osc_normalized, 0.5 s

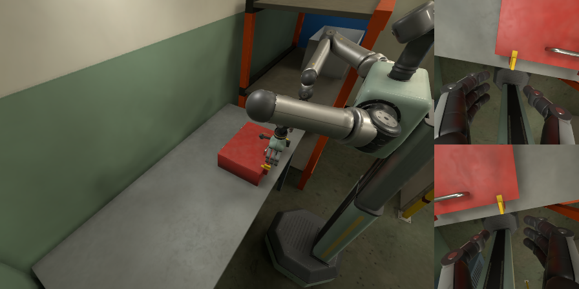R 360 -161 244, 1 0 -100, -12 -99 0, 59, tips 0 -39 145, 23 38 146, 0 38 146, -23 38 146. L 360 145 243, 0 0 -100, 11 -99 0, 59, tips 0 39 145, 23 -37 147, 0 -38 147, -23 -38 146. Base. Camera 187 904 1016, 42 -60 -69, -82 -57 -1

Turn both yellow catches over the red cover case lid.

[-0.057, -0.043, 0.195, 0.000, 0.000, 0.000, 0.05, 0.000, 0.000, 0.000, 0.000, 0.000, 0.000, 0.000, 0.000, 0.000, 0.000, 0.000, 0.000, -0.043, 0.054, 0.197, 0.000, 0.000, 0.000, 0.05, 0.000, 0.000, 0.000, 0.000, 0.000, 0.000, 0.000, 0.000, 0.000, 0.000, 0.000, 0.000, 0.000, 0.000, 0.000]
